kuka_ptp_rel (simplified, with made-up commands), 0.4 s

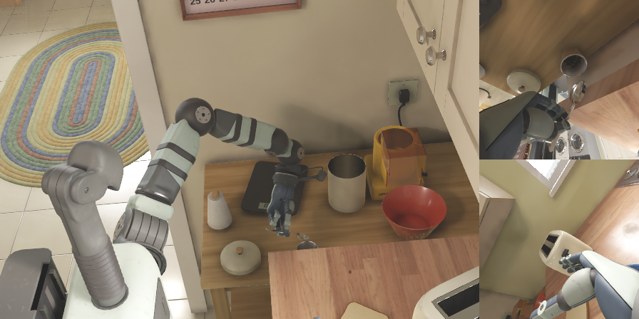R joints 143 66 45 142 8 30 49, 467 -90 358, 36 93 12, 86 -28 -42, 81, tips 13 -10 103, 18 89 104, 3 90 105, -11 90 102. L joints 144 53 -6 88 21 -82 56, 384 350 157, 1 -100 -8, 44 -7 90, 0, tips 12 -35 104, 20 -46 105, 6 -45 105, -8 -36 47. Torso joints 669. Camera 381 -739 1337, -6 76 -65, 99 -1 -10

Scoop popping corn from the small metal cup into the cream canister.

L: PTP_REL {A1 -2.90, A2 1.04, A3 3.56, A4 -1.45, A5 4.04, A6 -0.69, A7 8.10}
